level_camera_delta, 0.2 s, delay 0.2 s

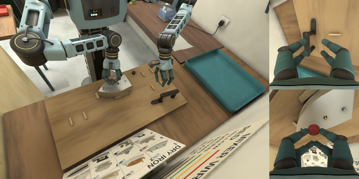R -49 586 422, 1 91 -42, 100 -2 -1, 25, tips 19 -21 130, 19 20 130, -19 6 126, -19 -6 126. L 232 574 441, 16 90 -41, -33 44 84, 38, tips 19 27 131, 19 -27 131, -19 -27 131, -19 27 131. Base. Camera 1507, 11 83 54, 99 -13 0

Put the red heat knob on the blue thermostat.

R537509516499491499485t500516494i500475489m500491495r500509495 L500500500500500500499t500500500i500500500m500500500r500500500
